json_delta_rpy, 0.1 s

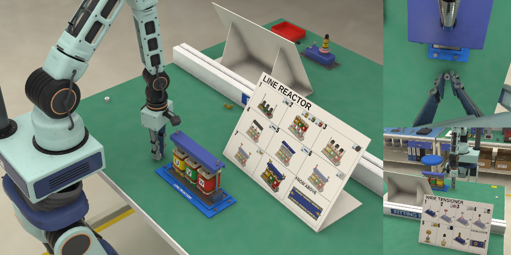R 347 -7 25, 0 0 -100, -93 -36 0, 16. Base. Camera -452 -1120 1165, 51 61 -61, 77 -64 0

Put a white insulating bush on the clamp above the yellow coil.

{"arm": {"position": {"x": 0.0, "y": 0.0, "z": 12.0}, "grip": 0.05}}
